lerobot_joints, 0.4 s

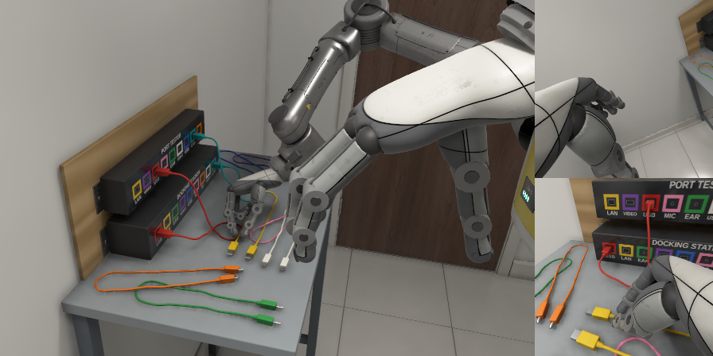R joints 95 60 -112 108 -150 26 -44, 645 -136 27, 9 57 -82, 99 -16 0, 0, tips 17 41 135, 18 61 135, 7 47 81, -11 43 71. L joints 100 109 -66 109 -77 82 -154, 462 403 396, 0 0 -100, -100 0 0, 104, tips 9 10 133, 25 -112 135, 6 -113 135, -11 -113 131. Torso joints 674. Base. Camera 535 696 585, 6 -89 -46, -100 -8 4
{"right_j1.pos": 94.9, "right_j2.pos": 60.0, "right_j3.pos": -112.1, "right_j4.pos": 107.8, "right_j5.pos": -149.9, "right_j6.pos": 26.5, "right_j7.pos": -43.9, "right_grip.pos": 0, "right_thumb_x.pos": 16.9, "right_thumb_y.pos": 41.2, "right_thumb_z.pos": 134.8, "right_index_x.pos": 17.6, "right_index_y.pos": 60.6, "right_index_z.pos": 135.2, "right_middle_x.pos": 6.9, "right_middle_y.pos": 47.0, "right_middle_z.pos": 80.7, "right_ring_x.pos": -10.7, "right_ring_y.pos": 43.3, "right_ring_z.pos": 71.1, "left_j1.pos": 100.4, "left_j2.pos": 109.3, "left_j3.pos": -66.0, "left_j4.pos": 108.9, "left_j5.pos": -77.2, "left_j6.pos": 82.1, "left_j7.pos": -153.8, "left_grip.pos": 100, "left_thumb_x.pos": 8.8, "left_thumb_y.pos": 9.9, "left_thumb_z.pos": 133.1, "left_index_x.pos": 24.9, "left_index_y.pos": -112.5, "left_index_z.pos": 134.8, "left_middle_x.pos": 6.5, "left_middle_y.pos": -112.6, "left_middle_z.pos": 135.3, "left_ring_x.pos": -11.4, "left_ring_y.pos": -113.2, "left_ring_z.pos": 131.3, "t1.pos": 674.0, "forward.pos": 0.0, "left.pos": 0.0, "turn_left.pos": 0.0}

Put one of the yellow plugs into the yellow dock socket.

{"right_j1.pos": 94.1, "right_j2.pos": 60.0, "right_j3.pos": -110.7, "right_j4.pos": 107.1, "right_j5.pos": -147.7, "right_j6.pos": 26.2, "right_j7.pos": -47.0, "right_grip.pos": 9, "right_thumb_x.pos": 15.9, "right_thumb_y.pos": 30.6, "right_thumb_z.pos": 133.7, "right_index_x.pos": 16.4, "right_index_y.pos": 70.1, "right_index_z.pos": 135.2, "right_middle_x.pos": 6.9, "right_middle_y.pos": 47.0, "right_middle_z.pos": 81.0, "right_ring_x.pos": -10.8, "right_ring_y.pos": 43.3, "right_ring_z.pos": 71.1, "left_j1.pos": 100.5, "left_j2.pos": 109.2, "left_j3.pos": -66.0, "left_j4.pos": 108.8, "left_j5.pos": -77.2, "left_j6.pos": 82.2, "left_j7.pos": -153.8, "left_grip.pos": 100, "left_thumb_x.pos": 8.8, "left_thumb_y.pos": 9.9, "left_thumb_z.pos": 133.1, "left_index_x.pos": 24.9, "left_index_y.pos": -112.5, "left_index_z.pos": 134.8, "left_middle_x.pos": 6.5, "left_middle_y.pos": -112.6, "left_middle_z.pos": 135.3, "left_ring_x.pos": -11.4, "left_ring_y.pos": -113.2, "left_ring_z.pos": 131.3, "t1.pos": 673.1, "forward.pos": -0.1, "left.pos": -0.1, "turn_left.pos": 0.0}
